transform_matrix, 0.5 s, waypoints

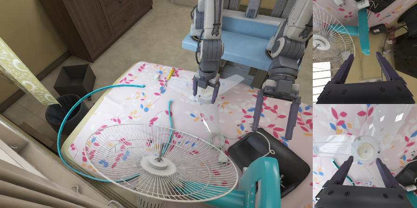R 629 -30 801, 0 0 -100, 5 100 0, 72. L 773 211 951, 90 16 -41, -18 98 -1, 70. Camera 1110 114 1434, -45 -39 -80, -52 85 -12
right matrix: -0.999 0.055 0.000 0.629 0.055 0.998 -0.004 -0.030 -0.001 -0.004 -1.000 0.801; gripper: 0.072
left matrix: -0.398 -0.184 0.899 0.773 -0.084 0.983 0.164 0.211 -0.914 -0.011 -0.407 0.951; gripper: 0.070

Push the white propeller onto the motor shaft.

right matrix: -0.998 0.055 0.031 0.641 0.055 0.998 0.009 -0.031 -0.031 0.011 -0.999 0.869; gripper: 0.062
